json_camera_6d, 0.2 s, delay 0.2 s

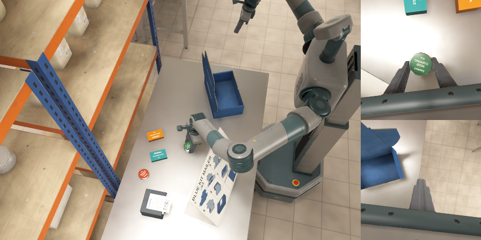R 320 -510 1811, -20 45 87, 24 -84 49, 0. L 49 146 1770, -15 55 82, -28 -82 50, 57. Base. Camera 1626, -5 -51 -86
{"right": {"position": [0.320, -0.510, 1.811], "rotation": [-0.949, -0.308, -0.062, 0.240, -0.838, 0.490], "gripper": 0.000}, "left": {"position": [0.049, 0.146, 1.770], "rotation": [-0.947, 0.159, -0.279, -0.284, -0.817, 0.502], "gripper": 0.057}, "base": [0.000, 0.000, 0.000]}

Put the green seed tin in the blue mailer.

{"right": {"position": [0.321, -0.510, 1.811], "rotation": [-0.949, -0.308, -0.063, 0.240, -0.838, 0.489], "gripper": 0.000}, "left": {"position": [0.064, 0.061, 1.687], "rotation": [-0.952, 0.147, -0.269, -0.270, -0.820, 0.504], "gripper": 0.047}, "base": [0.000, 0.000, 0.000]}
